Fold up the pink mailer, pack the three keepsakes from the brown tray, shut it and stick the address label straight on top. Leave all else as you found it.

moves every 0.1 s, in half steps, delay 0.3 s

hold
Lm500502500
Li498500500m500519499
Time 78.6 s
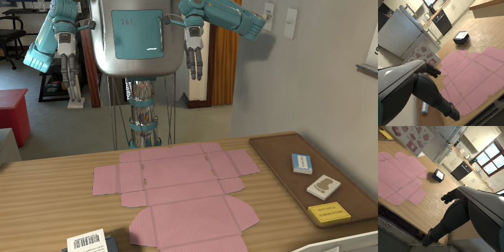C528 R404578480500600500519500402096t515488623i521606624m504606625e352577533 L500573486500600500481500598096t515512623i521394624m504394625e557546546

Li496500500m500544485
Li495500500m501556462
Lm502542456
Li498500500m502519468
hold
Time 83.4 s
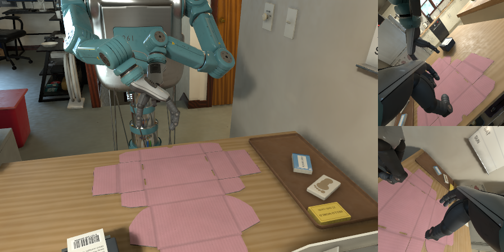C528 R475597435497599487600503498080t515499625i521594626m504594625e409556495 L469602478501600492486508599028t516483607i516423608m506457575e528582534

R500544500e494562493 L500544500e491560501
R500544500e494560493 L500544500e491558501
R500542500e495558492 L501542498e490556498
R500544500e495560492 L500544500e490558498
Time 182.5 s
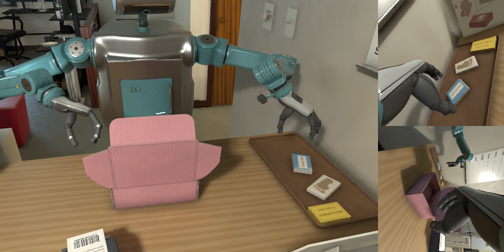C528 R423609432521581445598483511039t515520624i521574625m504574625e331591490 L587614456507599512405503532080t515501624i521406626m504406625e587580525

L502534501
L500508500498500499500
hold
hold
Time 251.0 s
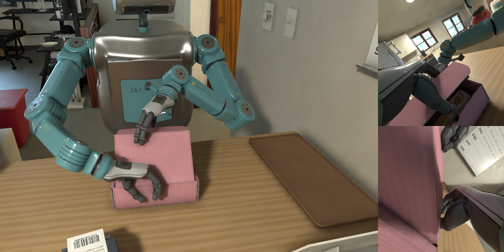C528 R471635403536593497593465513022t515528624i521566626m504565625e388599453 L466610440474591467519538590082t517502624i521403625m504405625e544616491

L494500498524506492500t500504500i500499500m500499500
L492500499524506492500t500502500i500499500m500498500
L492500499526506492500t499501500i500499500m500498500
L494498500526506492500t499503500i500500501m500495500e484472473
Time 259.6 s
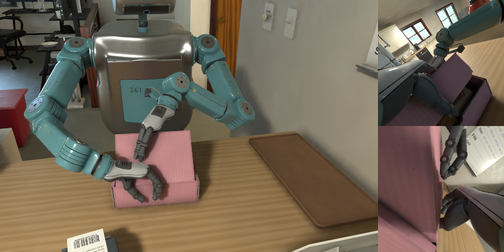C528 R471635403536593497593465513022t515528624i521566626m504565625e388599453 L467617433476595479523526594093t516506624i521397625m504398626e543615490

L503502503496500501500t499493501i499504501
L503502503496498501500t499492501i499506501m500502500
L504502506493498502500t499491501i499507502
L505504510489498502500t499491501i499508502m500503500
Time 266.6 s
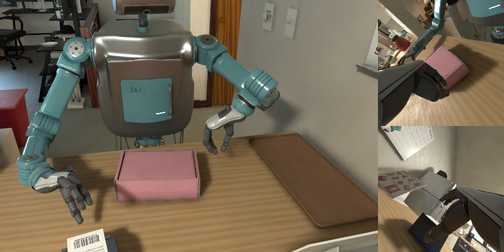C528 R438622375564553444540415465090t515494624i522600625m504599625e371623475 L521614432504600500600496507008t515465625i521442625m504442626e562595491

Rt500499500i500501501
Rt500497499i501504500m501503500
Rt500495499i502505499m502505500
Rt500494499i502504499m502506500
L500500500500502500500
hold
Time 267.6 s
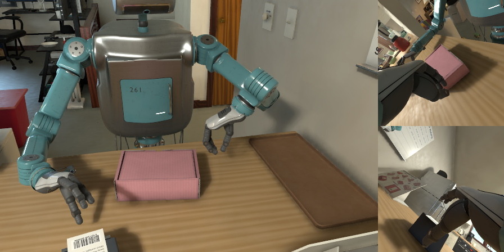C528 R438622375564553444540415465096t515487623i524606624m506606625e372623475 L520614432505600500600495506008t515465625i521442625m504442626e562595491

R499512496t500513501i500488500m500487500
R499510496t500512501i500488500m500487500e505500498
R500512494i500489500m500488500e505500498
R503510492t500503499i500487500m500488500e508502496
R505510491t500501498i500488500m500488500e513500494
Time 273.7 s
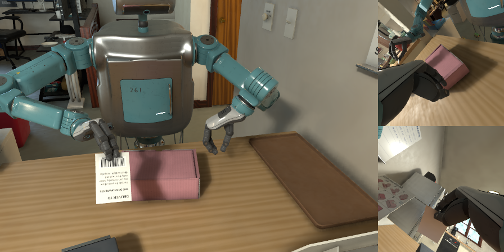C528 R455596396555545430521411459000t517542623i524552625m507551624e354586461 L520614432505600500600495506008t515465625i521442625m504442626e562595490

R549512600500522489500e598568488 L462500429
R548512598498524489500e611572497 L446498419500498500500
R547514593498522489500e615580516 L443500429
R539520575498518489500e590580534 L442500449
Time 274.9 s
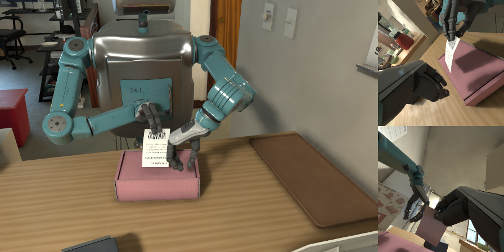C528 R475604438535536414492409459000t517542623i524552625m507551624e392617464 L496614411505600500600495507008t515465625i521442625m504442626e538586473

R498518495495482509500 L482500526
R496520494493478513500t500519491 L484500520
R498520495492480512500
R499522497493484508500
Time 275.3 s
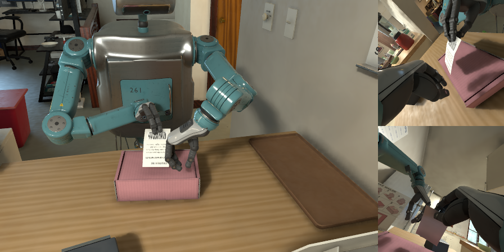C528 R475605438537536414494409459000t517542623i524552625m507551624e390617464 L495614412505600500600495507008t515465625i521442625m504442626e538587474

R497526501
R497528508499496502500
R498528516
R500530519e503510510
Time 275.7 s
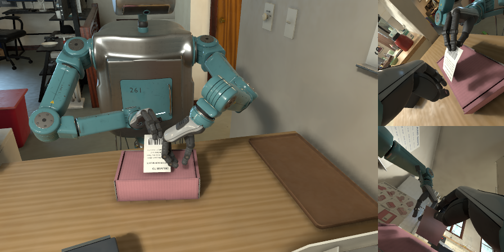C528 R475609438546535418507407464000t517542623i524552625m507551624e381614463 L493614415505600500600495507008t515465625i521442625m504442626e539589474

R500530519e506512508
R498532516e504514512
R498532512t499519492i496488495e502514511
R500520506
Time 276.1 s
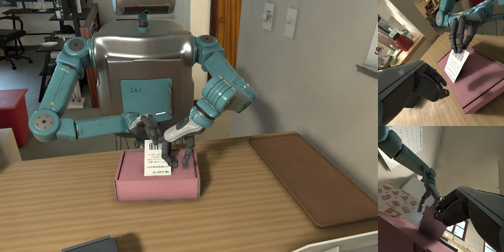C528 R474615440547535419508407465000t517542623i524552625m507551624e380616464 L493614415505600500600496507008t515465625i521442625m504442626e539589474

hold
hold
hold
L478508515
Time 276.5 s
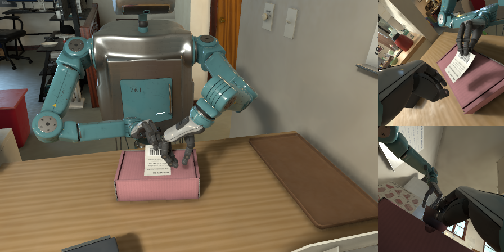C528 R474621443547535419508407465000t516542623i523552625m507551624e381618466 L493614415505600500600495507008t515465625i521442625m504442626e539589474

L455514531
L444518537
L445518536
L447518534
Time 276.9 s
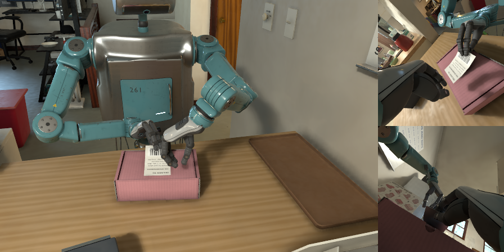C528 R474621443547535419508407465000t516542623i523552625m507551624e381618467 L491614416504600500600496507008t515465625i521442625m504442626e539590475

L456520529
L472528518
L487532506
L497528501
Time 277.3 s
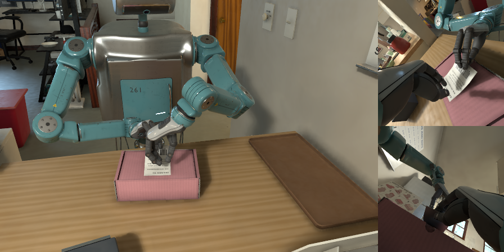C528 R474621443547535419508407465000t516542623i523552625m507551624e381618466 L479618424505600500600495507008t515465625i521442625m504442626e538596476

L500520500
L500518500
L502520501
hold
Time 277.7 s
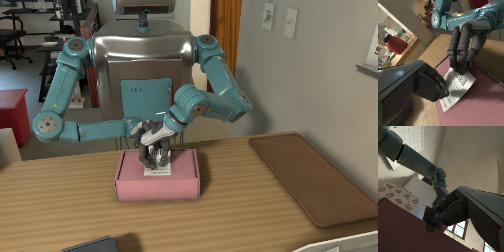C528 R474621443547535419508407465000t516542623i523552625m507551624e381618466 L476624426505600500600495507008t515465625i521442625m504442626e537600478

L504516501i500496502
Lm500499500
Li500495502
Rt499515494i498491496m499494497 Li500494502m499498500
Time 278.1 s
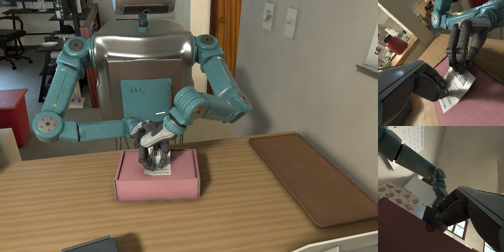C528 R474621443547535419508407465000t516541623i523552625m507551624e381618467 L475625426504600499600497507007t515465625i521445624m504443625e536601478

Rt500505498i500497499m499498499 Li501493502m500499500
Rt500499500i500501500m500501500
Rt500499500i500501500m500501500 Li501492503
Rt500499500i500502500m501502500 Li501492503
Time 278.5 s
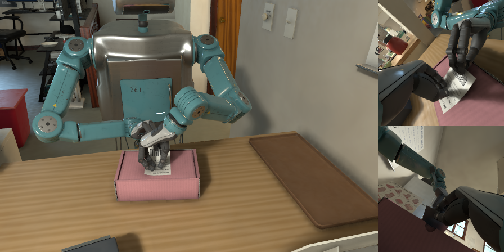C528 R474621443547535419508407465000t515541623i523552625m507551624e381618467 L475625426503600499600497507007t515465625i521445624m504442625e536601478

Rt500499500i500503500m500503500 Li501491503
Rt501496499i500507500m500508500
Rt501491500i500509500m500511501 Li500490502
Rt501491499m500509501
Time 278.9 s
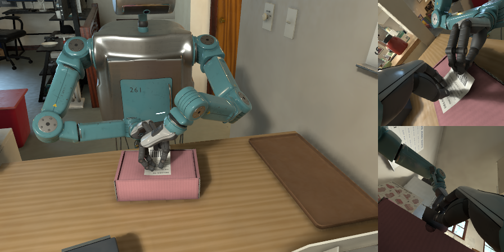C528 R474621443547535419508407465000t515538624i523554625m507552624e381618466 L475625426503600499600497507007t515465625i521445625m504441625e537601478

Rt501492500i501505500 Li500489502m499501500
hold
Rt500497500m499501500 Li501489503
Lm500500501
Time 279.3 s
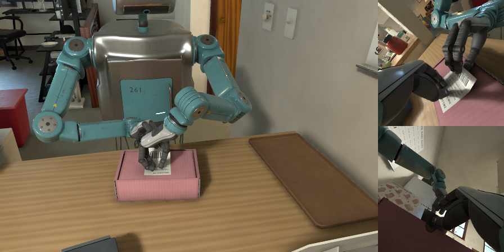C528 R474621443547535419508407465018t515529624i523562625m507562625e381618466 L475625426504600499600496507007t515465625i521444625m504441625e537601478

Rt499500500 Lm500499501
Rt500501500
hold
Rt500502500 Li501489503
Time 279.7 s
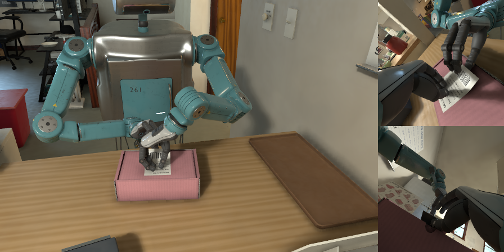C528 R474621443547535419508407465025t515524624i524564625m506564625e381618466 L475625426504600499600496507007t515465625i521442625m504442625e537601478

Rt500502501 Lm501499501
Rt500503501 Lm501498501
hold
R499502497
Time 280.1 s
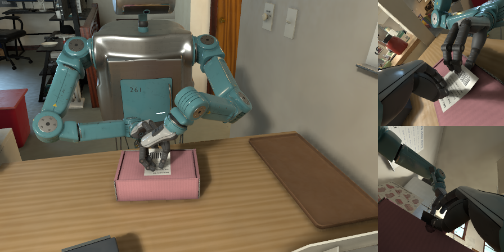C528 R474621443547535419508407465024t515525624i524564625m506564625e381618466 L475625426504600499600496507007t515465625i521442625m504442625e537601478

hold
Rt499500500 Li500488503
hold
Lm499498501
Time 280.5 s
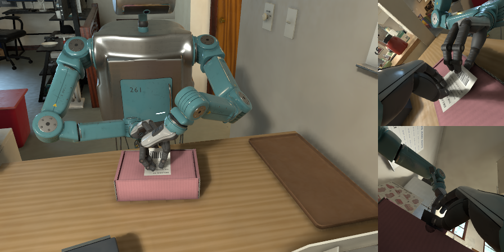C528 R474621443547535419508407465021t515529625i524564625m506564625e381618467 L475625426504600499600496507008t515465625i521442625m505442625e537601478

R499500502t499499500
R499496508 Li501488503
R499494515 Lm500498500
R498492518
R496492522501496498500 Lm500499500
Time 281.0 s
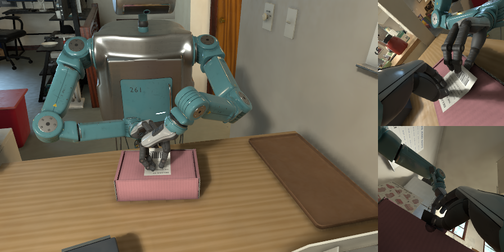C528 R474621443547535419508407465022t515527625i524564625m506564625e381618467 L476625426504600500600496507008t515465625i521442625m504442625e537601478

R496492524501490498500t502504499 Lm500501500
R494492530500482500500t504506498 Li500492502
R492490533500472500500 Li500493501
R492490533503468499500t505506499 Li499495501
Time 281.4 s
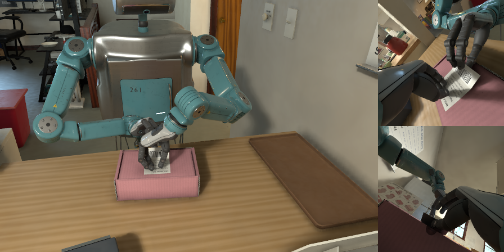C528 R474620446548535420509407465026t511524625i524564625m506564625e380619467 L475625426503600500600497507010t515465625i522439627m504440626e537601478

R491494526503468499500t501502500e455464488 Li499496500
R493498519500474500500t500500501 Li499497500
R497500508 Li500498500
Li500499500
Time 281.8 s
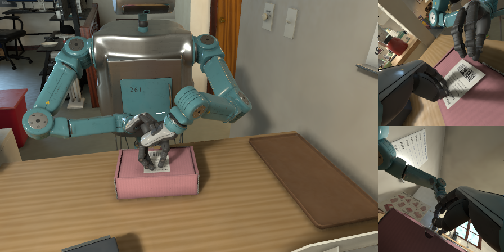C528 R473618454563535431515407467020t516530624i524564625m506564625e373615467 L475625427503600500600497507011t515465625i522437627m504441626e537601478

Li499500500
Li499501500
hold
Li500502500
Li500502500
Li500503500
R503500497 Li500503500
Li499504500
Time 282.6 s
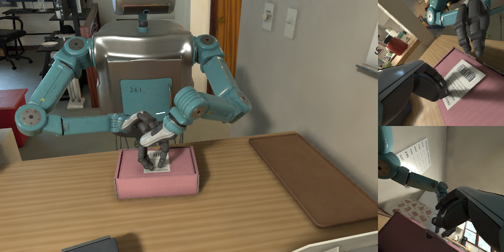C528 R472618456569535436518407469020t516529625i524564625m506564625e369611465 L474625426503600500600497507010t515465625i521438626m504441625e536601478

Li499504499
R494500498500498500500t499497500i500503500m500503500 Li499504499
R465488492500488500500t499492500i500508500m500509500 Li500505498
R434474487500476500500t500490500i500509500m500510500 L509518499
R419466484500470500500i500507500 L506516508502496494500i500505498
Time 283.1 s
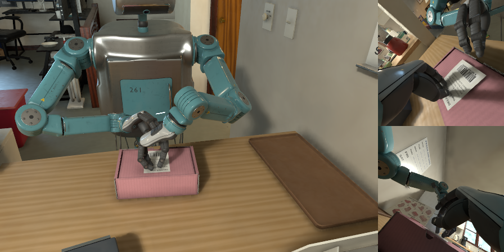C528 R472618456569535436518407469020t516529625i524564625m506564625e369611465 L474625427503600500600497507010t515465625i521439626m504441626e536601478

R419466484500470500500e387400543 L501514522501494496500
R418464486500470500500t500499500e401406558 L497512531501494498500
R418464486501470498500e411418572 L494512534501494498500i500498501
R417466483501470498500e425432579 L495510537t503501500
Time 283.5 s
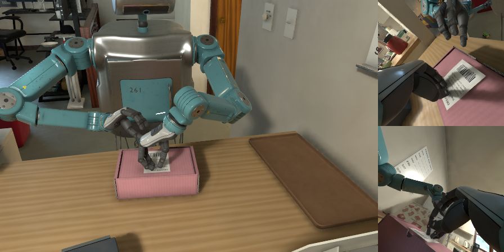C528 R459612453578535449523407472039t515520625i524574625m506574625e351598468 L475625427504600500600496509006t514464624i521444624m504442625e537602478

R423470483502472501500 L493510542503498499500i500497501
R452482491502482501500 L495510545i500496501
R484494497 L497510545i500496501m500498501
L497510545
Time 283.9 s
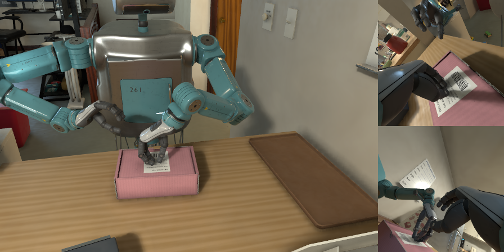C528 R441604451588534466528407478040t515519625i524574625m506575625e332580483 L473626434504600499599496512006t515465624i521444625m504443625e540605481

L497510544i501496501
R500500500 L498510529503500499500i501496502m500497502
Lt499500500i501496502
Li501496502
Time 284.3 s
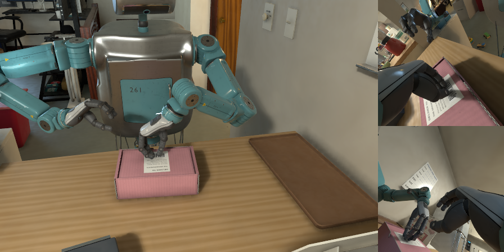C528 R438603451589535472529407479040t515519625i524574625m506575625e328577489 L472626443504600499599496513007t516465624i521443625m504443625e542608484

hold
Li501495501
Lm500497501
R499500502
Li500495501
Lm500496502
Li500494502
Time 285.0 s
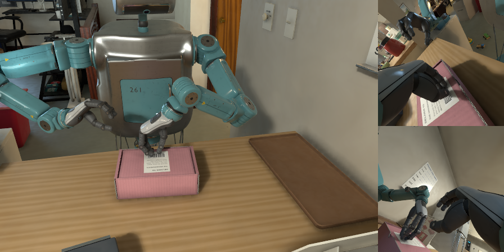C528 R438603451589534471529407479040t515519625i524574625m506575625e328577489 L472626446504600500599496513007t515465624i521443625m504442625e543609485

L501508503
hold
L501506503502500501500t500506500i500487501m501489502
L502500501501500503500t500511500i500480500m501483501
L503496499501500504500t500512500i500478500m501481501
L501490496501500504500i500487499m500484500
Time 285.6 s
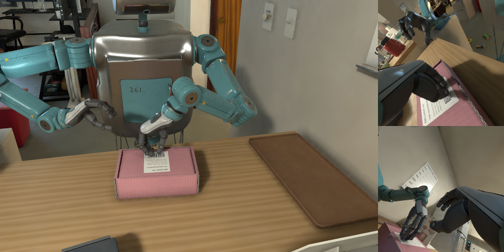C528 R437603451589534471529407479040t515519625i524574625m506575625e328577489 L472626446504600500599496513008t515465624i521442625m504442625e543609485

L501490498499500504500i500502500m500495499
Li500508500m499504499
L502504501m499507499
L500516500m499506500
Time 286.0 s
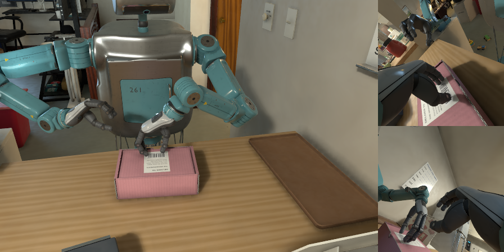C528 R437603451589534472529407479040t515519625i524574625m506575625e328577489 L472625446501600500599499513040t515476624i521420626m505423626e544609486

L501518490
L504510470
L507506456
L507508450
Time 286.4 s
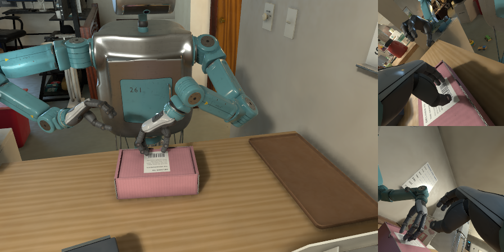C528 R437603451589534471529407479040t515519625i524574625m506575625e328577489 L472625446500600500599500513035t515478624i521428626m504427625e544610487

L507508450
L509508450
L509508450
L507510450m500499501
